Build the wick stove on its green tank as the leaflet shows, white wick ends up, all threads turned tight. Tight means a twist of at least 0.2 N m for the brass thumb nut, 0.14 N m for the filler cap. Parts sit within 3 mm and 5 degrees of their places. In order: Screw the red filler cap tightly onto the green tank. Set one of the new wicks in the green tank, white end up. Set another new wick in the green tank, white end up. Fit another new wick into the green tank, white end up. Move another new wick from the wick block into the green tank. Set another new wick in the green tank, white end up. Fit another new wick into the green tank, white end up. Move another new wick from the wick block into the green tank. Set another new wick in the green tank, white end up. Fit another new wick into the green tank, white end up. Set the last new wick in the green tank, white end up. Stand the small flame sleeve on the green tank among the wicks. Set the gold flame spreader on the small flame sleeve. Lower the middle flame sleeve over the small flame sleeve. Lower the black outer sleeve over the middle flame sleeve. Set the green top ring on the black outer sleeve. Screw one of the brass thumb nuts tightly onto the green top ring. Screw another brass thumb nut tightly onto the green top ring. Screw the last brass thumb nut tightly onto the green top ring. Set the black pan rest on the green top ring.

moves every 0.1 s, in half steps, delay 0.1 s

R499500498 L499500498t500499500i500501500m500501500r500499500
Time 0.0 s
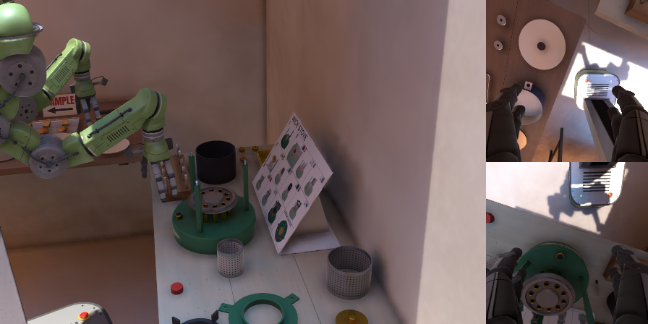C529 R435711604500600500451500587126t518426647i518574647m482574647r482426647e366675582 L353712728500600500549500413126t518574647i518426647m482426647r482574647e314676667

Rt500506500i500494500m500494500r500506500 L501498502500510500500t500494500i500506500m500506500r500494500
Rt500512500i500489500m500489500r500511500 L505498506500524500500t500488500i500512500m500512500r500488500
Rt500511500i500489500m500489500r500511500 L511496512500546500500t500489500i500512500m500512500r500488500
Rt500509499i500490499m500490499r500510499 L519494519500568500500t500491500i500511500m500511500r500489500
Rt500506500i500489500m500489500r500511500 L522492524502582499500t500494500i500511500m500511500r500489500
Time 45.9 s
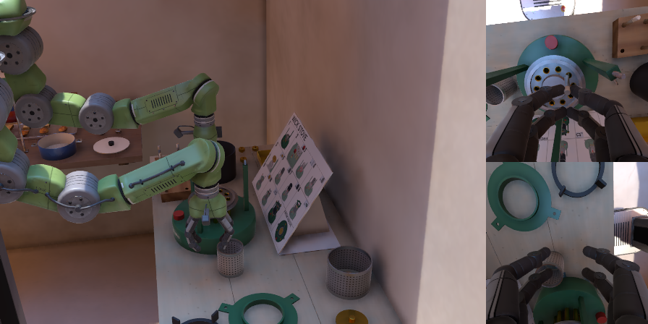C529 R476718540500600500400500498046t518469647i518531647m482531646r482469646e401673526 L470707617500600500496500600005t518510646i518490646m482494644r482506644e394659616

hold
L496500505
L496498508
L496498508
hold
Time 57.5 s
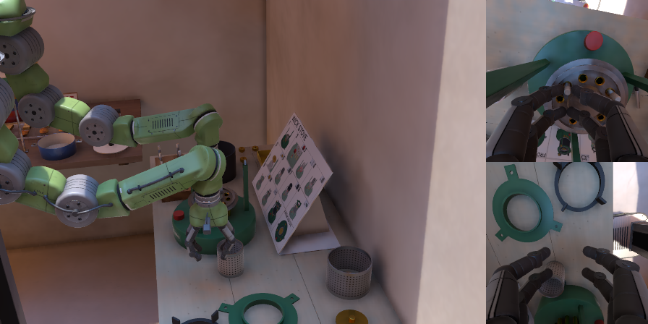C529 R477718531500600500400500496046t518469647i518531647m482531646r482469646e402674523 L473722600500600500470500595009t518513646i518488646m482492645r482508645e396666610

L499458518t500504500i500495500m500495500r500505500
L498464538i500495500m500492501r500508501
L500478564t500505500i500494500m500491501r500509501
L502492588
L504502604501502502500m500496501r500504501
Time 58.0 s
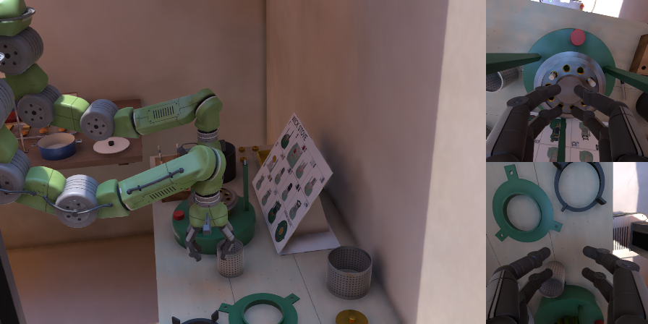C529 R476718531500600500400500496046t518469647i518531647m482531646r482469646e402674523 L473714610500600500470500595019t518518646i518483646m482485646r482515646e396663613

L503502609
L497504608e506490542
L489508604e499494543
L474514600e487504539
L458522595e474514536
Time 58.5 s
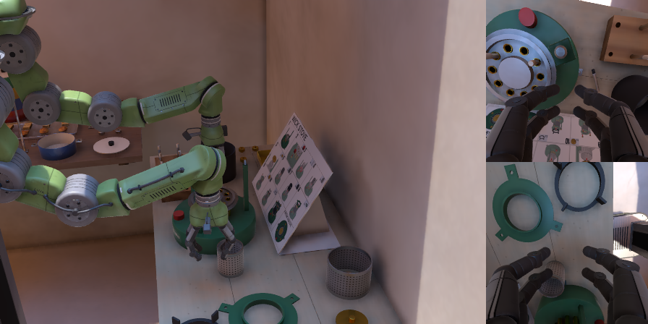C529 R477718531500600500400500496046t518469647i518531647m482531646r482469646e402673523 L473716638500600500471500596020t518518646i518482647m482482646r482518646e397661624

Re503500500 L446526589502502499500e465516530
L438528585
L436530582
L437530580
L439528576501502502500
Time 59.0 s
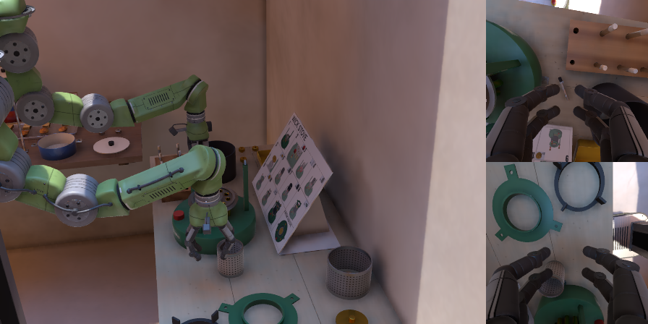C529 R476718531500600500400500496046t518469647i518531647m482531646r482469646e402673523 L459724661501600500472500596020t518518646i518482647m482482646r482518646e388666631

L446528569
L461526548
L477522526
L490512510
hold
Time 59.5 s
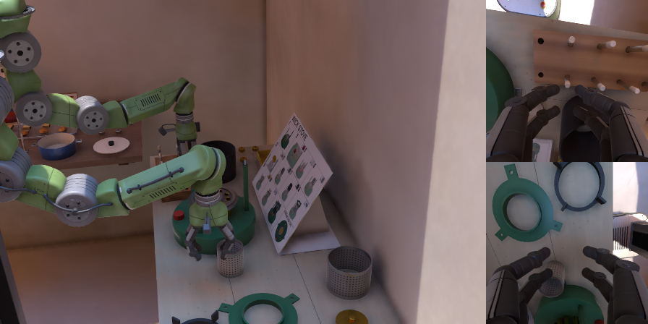C529 R476718531500600500400500496046t518469647i518531647m482531646r482469646e402673523 L449731674500600500473500596021t518518646i518482647m482482646r482518646e381669636

L499500498
hold
L499500498
L499510498
L498520497t500498500i500503500m500502500r500498500
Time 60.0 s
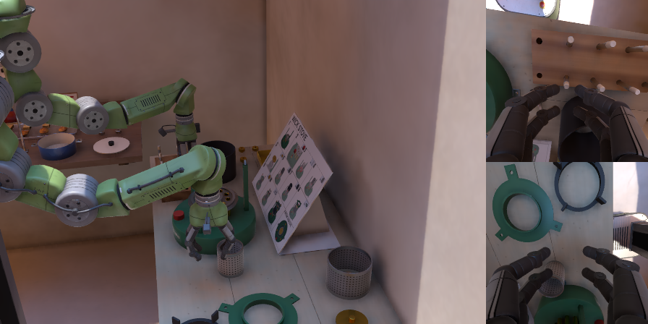C529 R477718531500600500400500496046t518469647i518531647m482531646r482469646e402673523 L449731674500600500473500596021t518518646i518482647m482482646r482518646e381669636

L499524496t500496500i500505500m500504500r500496500
L500522497t500496500m500504500r500496500
L499514498t500496500i500505500m500505500r500496500
Lt500496500i500505500m500505500r500496500
L497500500t500496500m500505500r500496500
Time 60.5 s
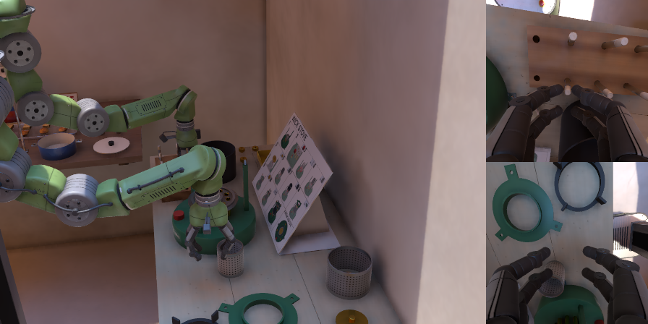C529 R477718531500600500400500496046t518469647i518531647m482531646r482469646e402673523 L449737674500600500473499596010t518513646i518487647m482487646r482514646e382671636

Lt500498499i500504498m500504498r500496498
Lt500494497i500510495m500508496r500491496
Lt500491496i500515493m500512494r500487494
Li500513494
Lt500491496
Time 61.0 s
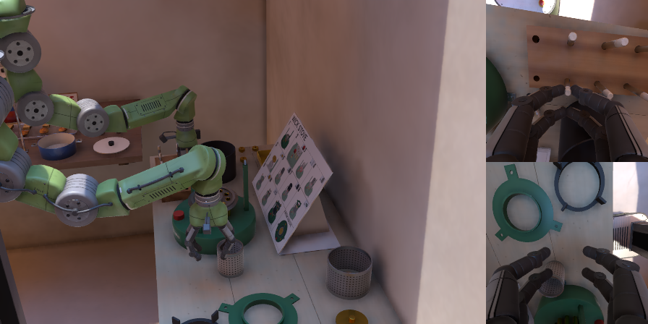C529 R477718531500600500400500496046t518469647i518531647m482531646r482469646e402673523 L449737674500600500473500596005t518511646i518490646m482494644r482506644e381671636

Li500513495
hold
hold
L499498498
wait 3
L499480498
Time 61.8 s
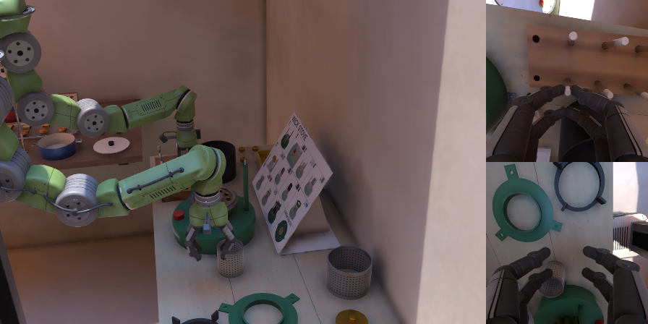C529 R477718531500600500400500496046t518469647i518531647m482531646r482469646e402673523 L449737674500600500473500596005t518511646i518490646m482494644r482506644e381671636

L499460496
L505440489
L511432477
L527436453
L544446431
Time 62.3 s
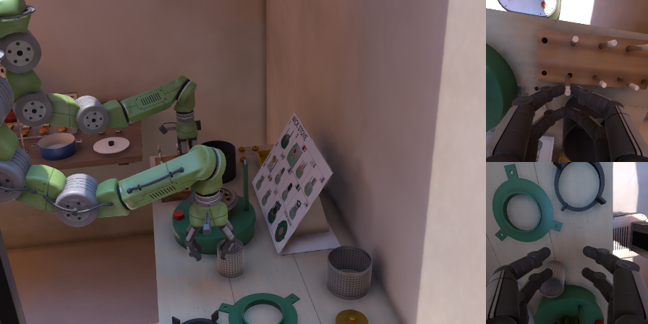C529 R476718531500600500400500496046t518469647i518531647m482531646r482469646e402673523 L450726671500600501472499596005t518511646i518490646m482494644r482506644e382668635

L553452420
L555452416497502500500
L554452414
L552450415
L552452415500502500500
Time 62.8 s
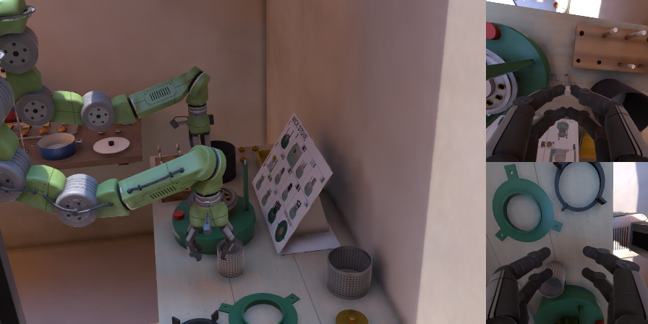C529 R477718531500600500400500496046t518469647i518531647m482531646r482469646e402673523 L464713651500600500473500596005t518511646i518490646m482494644r482506644e390662629

L549452415
L533452409
L510454406
L484460407
L466470416
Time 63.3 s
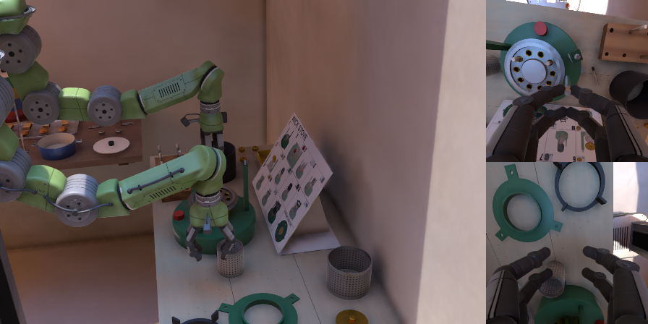C529 R477718531500600500400500496046t518469647i518531647m482531646r482469646e402673523 L474700626500600500474499597005t518511646i518490646m482494644r482506644e397655619

Re503502500 L462500431e471504474
L470530448498502501500
L482544471
L492542489
L497526500
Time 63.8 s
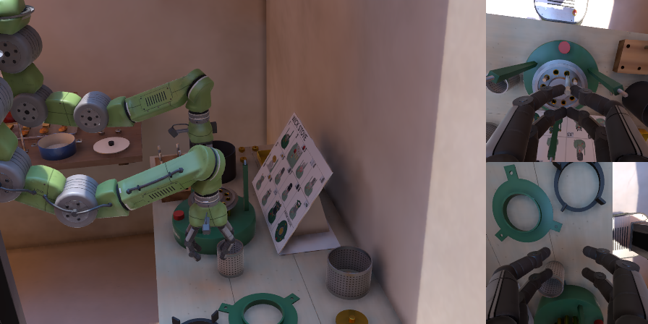C529 R476718531500600500400500496046t518469647i518531647m482531646r482469646e402674523 L467703612500600500475500597005t518511646i518490646m482494644r482506644e392658614

hold
L498498501
hold
hold
L496502501
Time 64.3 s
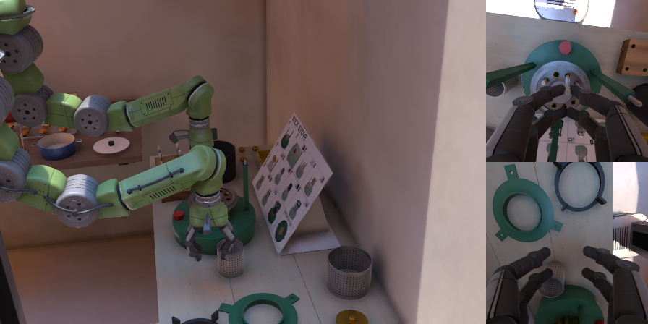C529 R477718531500600500400500496046t518469647i518531647m482531646r482469646e402674523 L467706612500600500475500597005t518511646i518490646m482494644r482506644e391660614

L496506501
L496508501
L497510502
L496516501
L497522500
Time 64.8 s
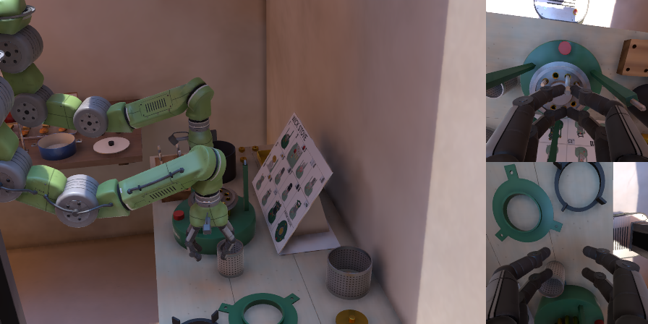C529 R477718531500600500400500496046t518469647i518531647m482531646r482469646e402674523 L467708612500600500475500597005t518511646i518490646m482494644r482506644e391661614

L498532501
L498544501
L498548501
L498546501
L497532502
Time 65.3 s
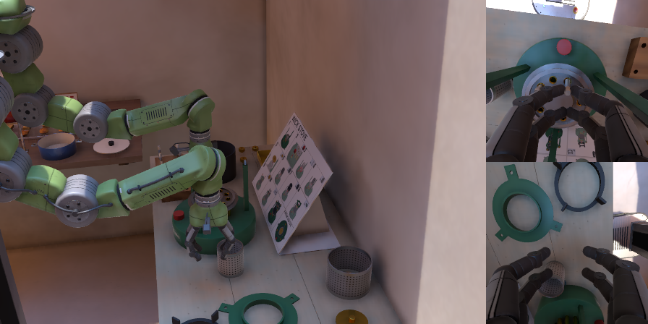C529 R477718531500600500400500496046t518469647i518531647m482531646r482469646e402674523 L467719612499600500475500597005t518511646i518490646m482494644r482506644e390667614

L496518501
hold
hold
hold
L498500501t500495498i500507497m500504498r500496498
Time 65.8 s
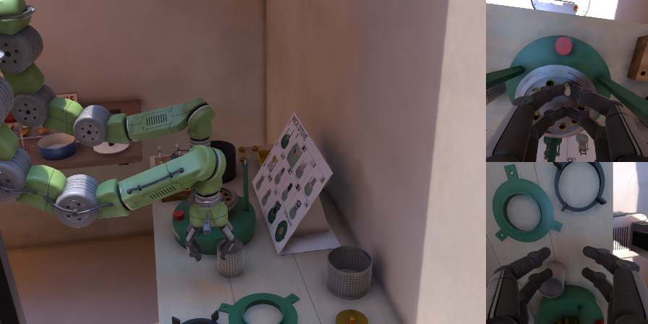C529 R476718531500600500400500496046t518469647i518531647m482531646r482469646e402674523 L466723612500600500475500597005t518511646i518490646m482494644r482506644e390668614

Lt500501500i500501500m500501500r500499500
Li500499500m500499500r500501500
L497496500t500502500i500498500m500498500r500502500
L497480500t500502500i500498500m500498500r500502500
L497460500t500499500i500501500m500501500r500499500
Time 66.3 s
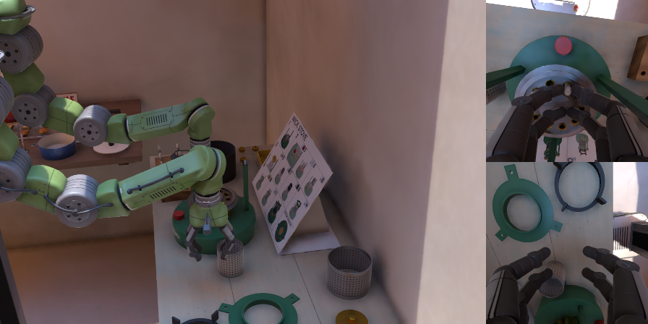C529 R477718531500600500400500496046t518469647i518531647m482531646r482469646e402674523 L466722612500600500475500597009t518514646i518488646m482492644r482508644e390668614

L495432504t500504500i500495500m500494501r500506501
L493412508i500494500m500492501r500508501
L491398514m500491502r500509502
L484398522t500502500
L471412541500502500500r500503501
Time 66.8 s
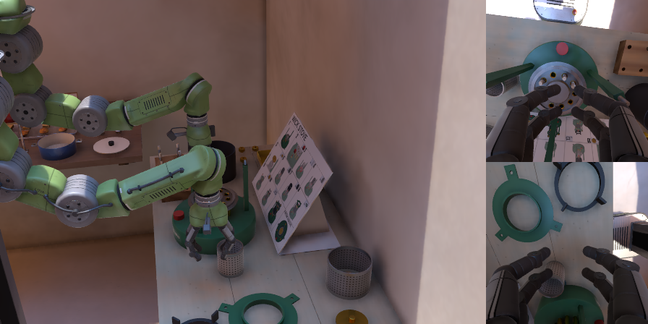C529 R477718531500600500400500496046t518469647i518531647m482531646r482469646e402674523 L465700615500600500475500597019t518518646i518482646m482484646r482516646e390658615

L459434562500504500500m500498500
L448464582501504502500m500499500r500501500
L444488590501504502500
L443514591501506502500
Re503502500 L445534587e459512522
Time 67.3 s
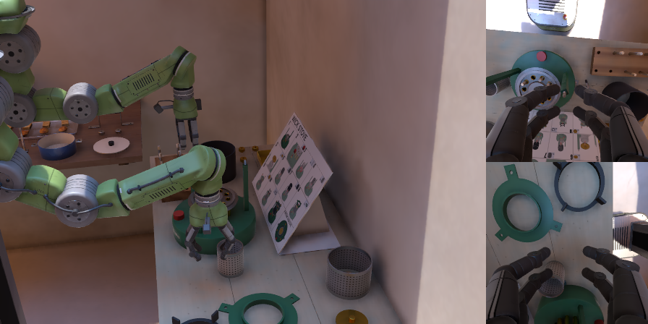C529 R476718531500600500400500496046t518469647i518531647m482531646r482469646e402674523 L454691632501600500478500598020t518518646i518482646m482482646r482518646e382653621

L451556578501504502500
L456570569501504502500r500501500
L458576565
L458576565502504499500
L458576565502504499500
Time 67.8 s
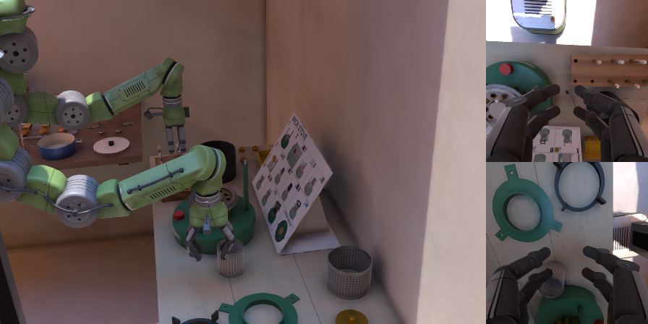C529 R477718531500600500400500496046t518469647i518531647m482531646r482469646e402674523 L442710653500600500482500598020t518518646i518482646m482482646r482519646e371663626

L460576564
L460574561501502502500
L462570557503504500500
L473556542
L485540523
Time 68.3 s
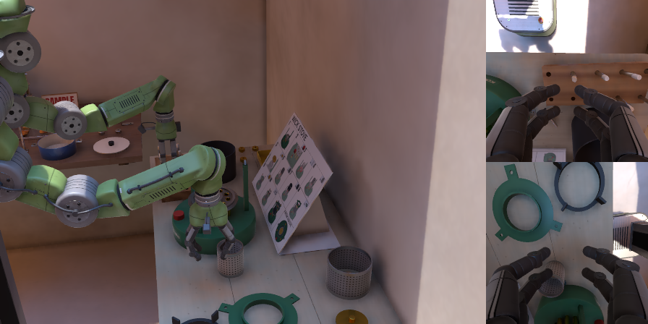C529 R476718531500600500400500496046t518469647i518531647m482531646r482469646e402674523 L433727667500600500485500599020t518518646i518482646m482482646r482519646e367670628

L493520508
L496506501500500500500
hold
hold
L499510498
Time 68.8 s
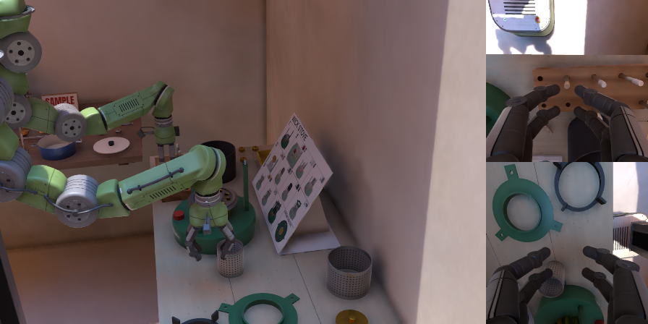C529 R477718531500600500400500496046t518469647i518531647m482531646r482469646e402674523 L432731669500600500485500599020t518518646i518482646m482482646r482519646e366672629

L499520498t500498500i500502500m500502500r500498500
L499524498t500496500i500505500m500504500r500496500
L499520498
L497514500t500496500i500505500m500504500r500496500
L497506500t500496500i500505500m500504500r500496500
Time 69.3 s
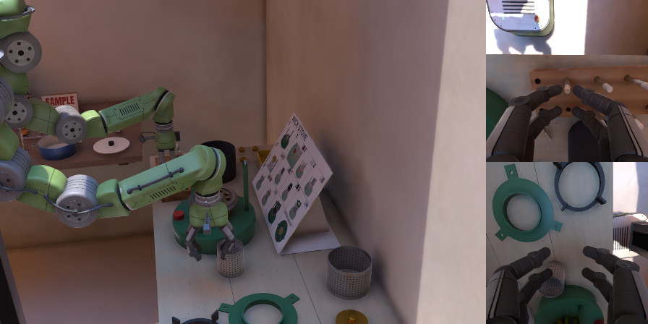C529 R477718531500600500400500496046t518469647i518531647m482531646r482469646e402674523 L432736669500600500485500599012t518514646i518486646m482486646r482515646e366673629

Lm500504500r500496500
Lt500497500r500496500
Lt500498499i500505498m500503499r500497499
Lt500494497i500511495m500508496r500492496
Lt500491496i500515493m500512494r500488494
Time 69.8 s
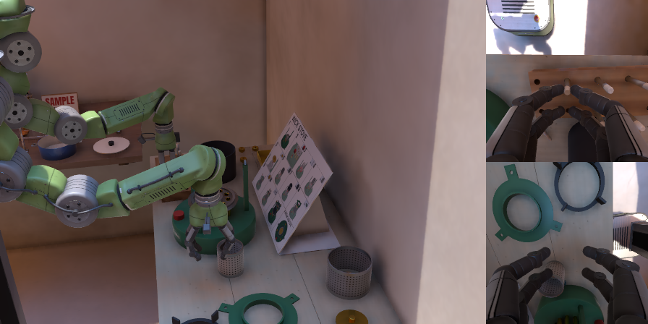C529 R476718531500600500400500496046t518469647i518531647m482531646r482469646e402674523 L432737669500600500485500599007t518512646i518489647m482490646r482510646e366674629

hold
L499496498t500490496i500514494
L499480498m500508497
L500460497t500491496
L509438491
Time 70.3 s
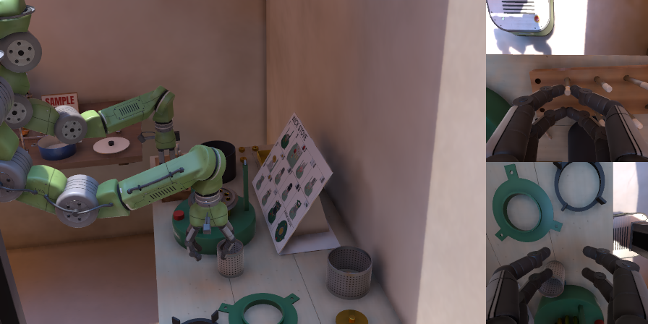C529 R477718531500600500400500496046t518469647i518531647m482531646r482469646e402674523 L432734669500600500485500599004t518511646i518490646m482494644r482506644e366673628

L520428480500502500500
L543430461500504500500
L563436447500504500500
L574440439498504501500
L576442437498504501500
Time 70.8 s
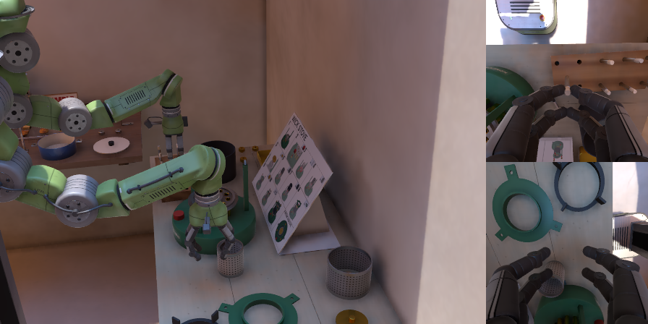C529 R476718531500600500400500496046t518469647i518531647m482531646r482469646e402674523 L443717661500600501487499599004t518511646i518490646m482494644r482506644e372667628

L576442437499504498500
L574442436499504498500
L576450435499504498500
L577460432500506500500
Re503502500 L570476419500506500500e560466476
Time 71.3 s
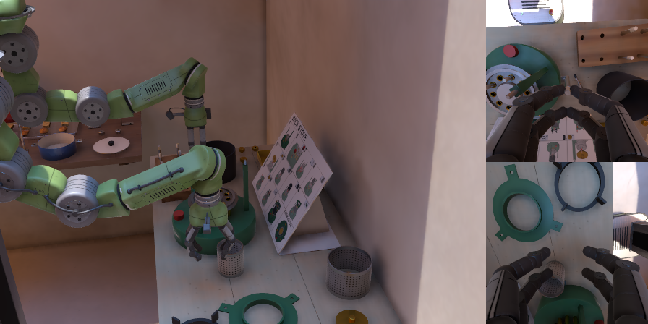C529 R476718531500600499400500496046t518469647i518531647m482531646r482469646e402674523 L463704644500600500491500600004t518511646i518490646m482494644r482506644e388658627

L558488410499506498500e546476469
L541500411
L527506418499504498500
L513518446
L504526475
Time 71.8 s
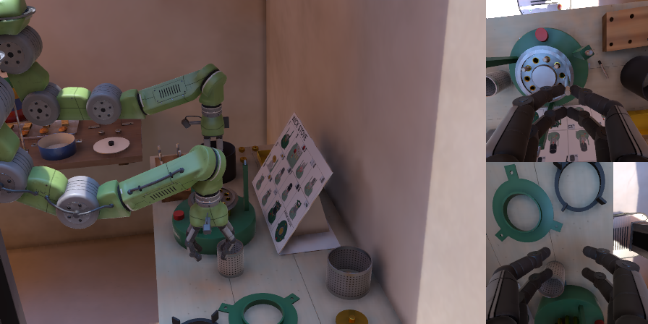C529 R477718531500600500400500496046t518469647i518531647m482531646r482469646e402674523 L476703622499600500496500600004t518511646i518490646m482494644r482506644e399653619

L500522493
hold
hold
hold
hold
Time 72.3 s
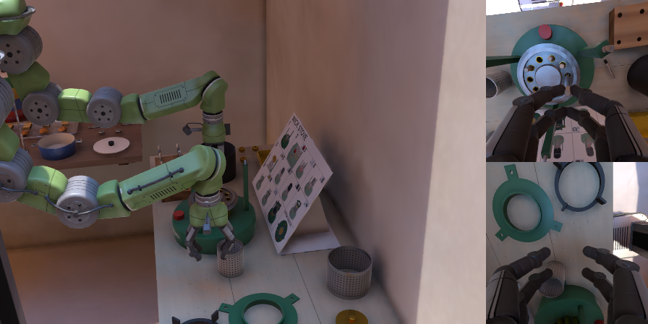C529 R477718531500600500400500496046t518469647i518531647m482531646r482469646e402674523 L476706620500600500496500600004t518511646i518490646m482494644r482506644e400655618

hold
hold
L497498502
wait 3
L497506500
L497514500
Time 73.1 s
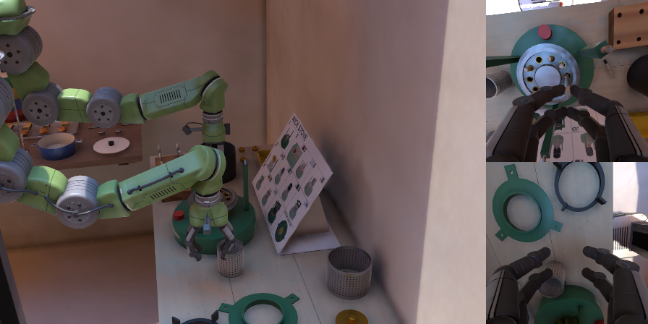C529 R477718531500600500400500496046t518469647i518531647m482531646r482469646e402674523 L476706621500600500496500600004t518511646i518490646m482494644r482506644e400655618

L497520500
L497522500
L497532500
L497546500
L498552501
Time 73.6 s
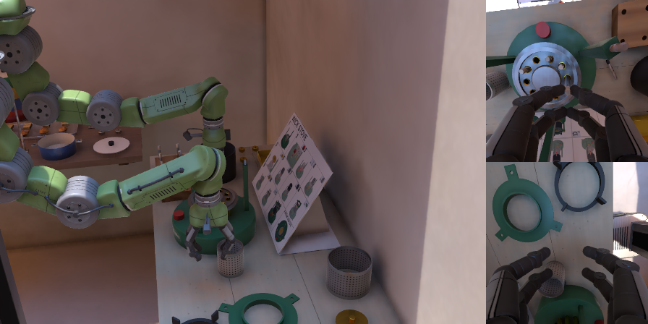C529 R477718531500600500400500496046t518469647i518531647m482531646r482469646e402674523 L476712621500600500496500600004t518511646i518490646m482494644r482506644e399658618

L498548501
L498532501
L496518501
hold
hold
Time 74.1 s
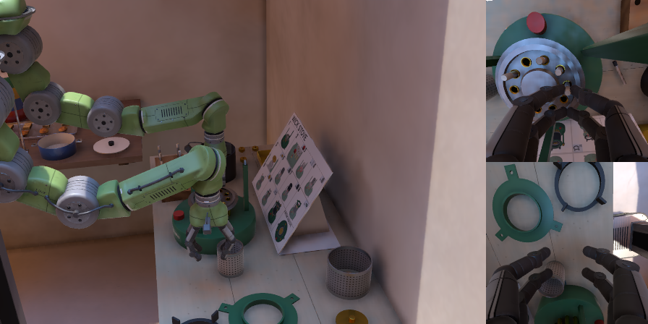C529 R477718531500600500400500496046t518469647i518531647m482531646r482469646e402674523 L476723621500600500496500600004t518511646i518490646m482494644r482506644e399663618

hold
hold
L498500501t500495498i500507497m500504498r500496498
Lt500499500i500501500m500501500r500499500
L497500500t500501500i500499500m500499500r500501500
L497496500t500502500i500499500m500498500r500502500
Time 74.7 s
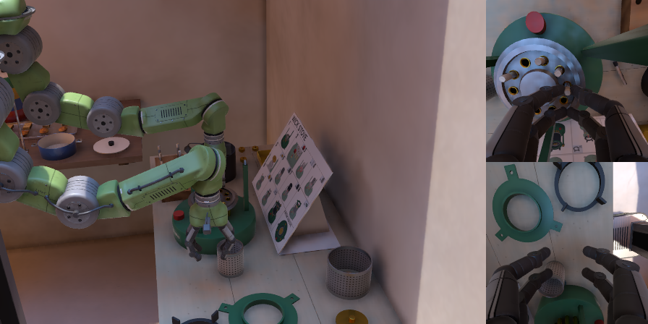C529 R477718531500600500400500496046t518469647i518531647m482531646r482469646e402674523 L476723621500600500496500600006t518511646i518489646m482494644r482507644e399663618

L497480500t500502500i500498500m500498500r500502500
L497464502t500499500i500501500m500501500r500499500
L493458515t500504500i500495500m500494501r500505501
L489462533i500495500m500492501r500507501
L484478556500498500500t500505500i500494500m500491502r500508502
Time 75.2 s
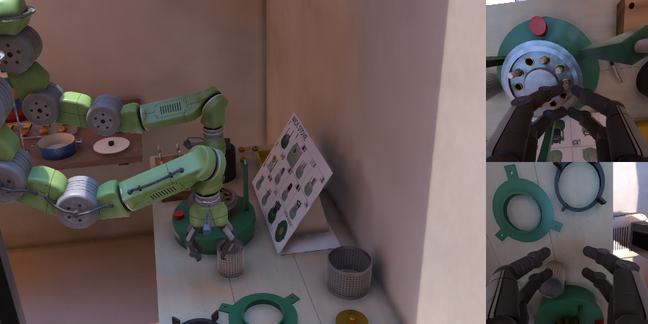C529 R477718531500600500400500496046t518469647i518531647m482531646r482469646e402674523 L476717622500600500496500600010t518513646i518487647m482492644r482509644e398661618

L481498579500496500500m500494501r500506501
L477512594500496500500m500496501r500504501
L476514599500496500500
L473516602
Re503502500 L469514600503496500500e488496538
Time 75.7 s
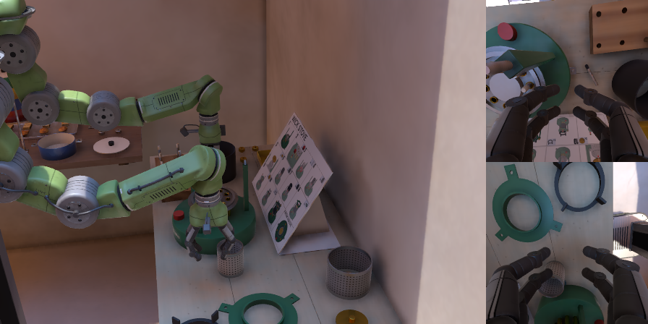C529 R477718531500600500400500496046t518469647i518531647m482531646r482469646e402674523 L471717642500600499493501600020t518518646i518482647m482483646r482518646e396661626

L459514597
L451514593502496499500
L443514588500496500500
L439514586500496500500
L437514583501496502500
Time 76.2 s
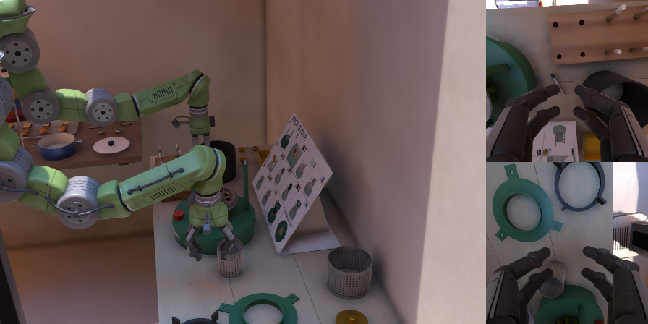C529 R477718531500600500400500496046t518469647i518531647m482531646r482469646e402675523 L461721667501600500490500599020t518518646i518482647m482482646r482518646e390663636

L439516579503496500500
L449520567
L462526550500498500500
L477532529
L488532514
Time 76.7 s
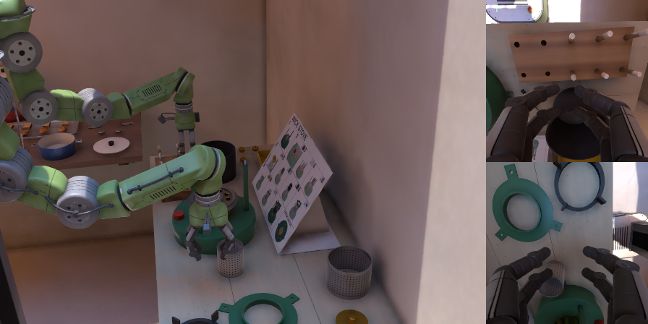C529 R476718531500600500400500496046t518469647i518531647m482531646r482469646e402675523 L447726686500600500487500599020t518518646i518482647m482482646r482518646e383665642

L494522502
hold
hold
hold
hold
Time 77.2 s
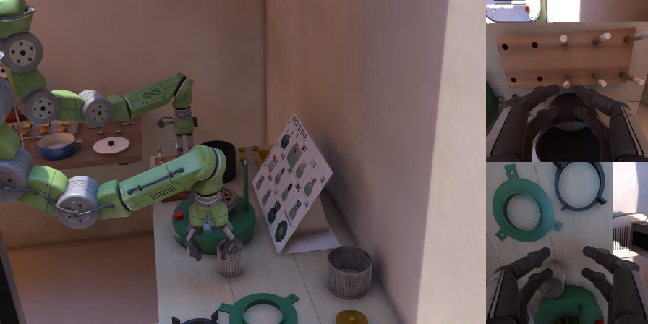C529 R477718531500600500400500496046t518469647i518531647m482531646r482469646e402675523 L446731688500600500487500599020t518518646i518482647m482482646r482518646e383667643

hold
hold
L499498498
hold
L499498498
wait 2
L498510497
L498520497t500498500i500503500m500502500r500498500
L498524497t500496500i500505500m500504500r500496500
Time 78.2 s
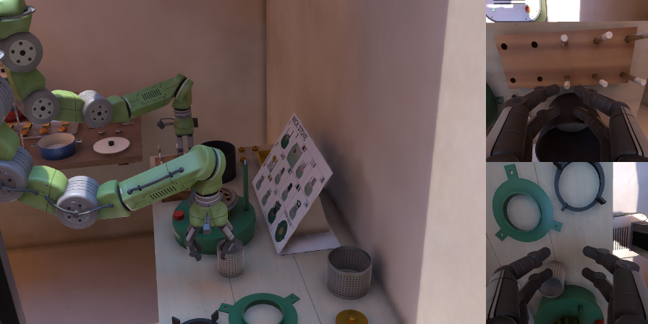C529 R476718531500600500400500496046t518469647i518531647m482531646r482469646e402675523 L446733688500600500487500599020t518518646i518482647m482482646r482518646e383667643

L497520500i500505500
L497512500t500496500i500505500m500504500r500496500
Lt500496500i500505500m500504500r500496500
L499500498t500496500m500504500r500496500
Lt500499500i500503499m500502500r500499500
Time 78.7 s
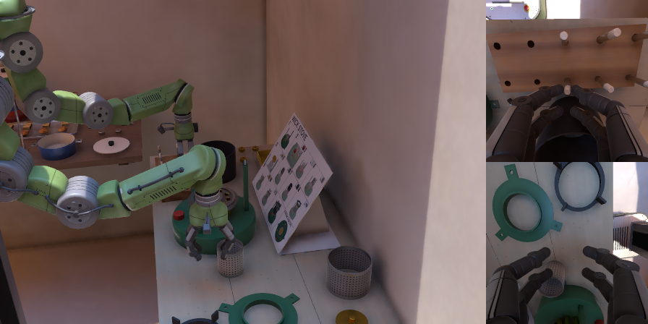C529 R477718531500600500400500496046t518469647i518531647m482531646r482469646e402675523 L446737688500600500487500599008t518512646i518488647m482488646r482512646e383669643

Lt500496498i500508496m500506497r500494497
Lt500492496i500513494m500511495r500489495
Lt500491496i500514494m500512495r500488495
Lt500490496i500514494m500509496
L497496500
L497480500
